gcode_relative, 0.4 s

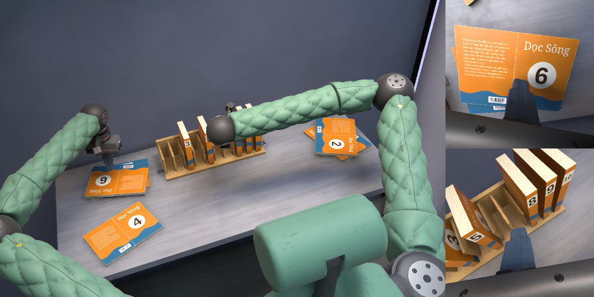R 775 -47 162, 65 -28 -71, -39 -92 0, 0. L 876 359 89, -5 2 -100, 41 91 -1, 0. Base. Camera -277 253 1067, 73 -19 -66, -32 -95 -8

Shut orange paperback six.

T1 G91 G1 X-4.4 Y104.2 Z10.3 A11.9 B24.2 C-15.6 S0.0
T2 G91 G1 X4.3 Y-8.6 Z-6.4 A0.1 B0.2 C5.2 S0.0
